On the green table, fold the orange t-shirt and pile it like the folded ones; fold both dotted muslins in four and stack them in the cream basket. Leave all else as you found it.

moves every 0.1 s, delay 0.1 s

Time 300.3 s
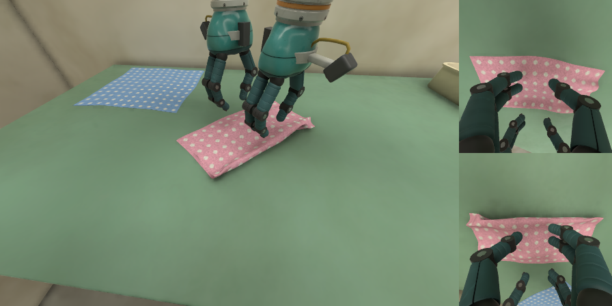C545 R518543317496600505420500440042t500470646i512528647m488529647e585466280 L502543338504600495580500560042t500530646i512471647m488471646e440469299 E507546

R496509503500504500500 L503510499499504500500
R497509502501503500500 L502509499500502500500
R498508502 L502508499
R499508501 L501507499500501500500
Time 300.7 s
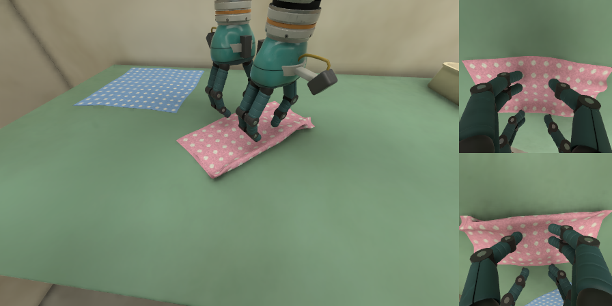C545 R517546318496600506417500444042t500470646i512528647m488529647e583468280 L503546338504600494582500557042t500530646i512471647m488471646e442471299 E507546

R500508500 L500507500
R500507500 L500507500
R500507500 L500507500
R500507500 L500507500
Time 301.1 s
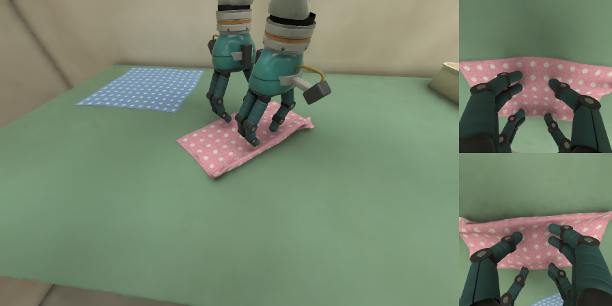C545 R517550318496600506417500444042t500470646i512528647m488529647e583470280 L504550337504600494583500556042t500530646i512471647m488471646e443473298 E507546

R500506500 L500507500
R500505501 L500506499
R500505500 L500505499
R500504500 L501504500
